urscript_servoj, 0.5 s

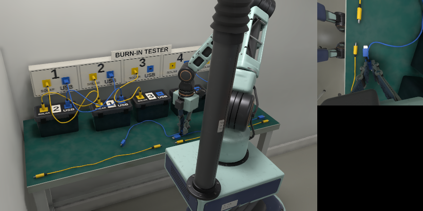R joints 48 48 44 126 -69 35 -63, 404 -69 27, 1 -3 -100, 92 38 0, 11. Torso joints 341. Camera -530 473 795, 78 -35 -52, -39 -92 4
servoj([0.8298, 0.8311, 0.7626, 2.2071, -1.1974, 0.6053, -1.1021])
rq_move(235)
set_torso([0.341])

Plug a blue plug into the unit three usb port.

servoj([0.8299, 0.8424, 0.7609, 2.1873, -1.1914, 0.6126, -1.1187])
rq_move(207)
